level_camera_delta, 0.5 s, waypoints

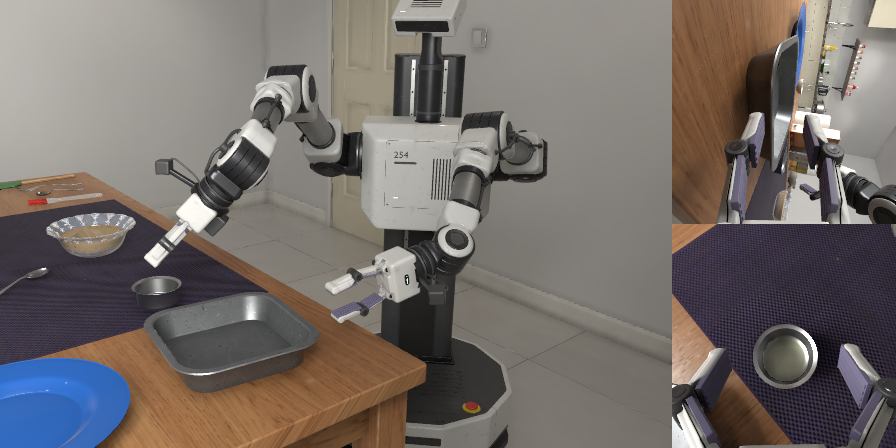R -301 373 1027, -69 72 3, 5 0 100, 96. L 9 404 898, -85 21 -47, -18 -98 -11, 37. Camera 474, 0 30 95, 100 -1 0

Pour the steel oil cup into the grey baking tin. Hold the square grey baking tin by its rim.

R500517500499501500500 L500517500500501498500
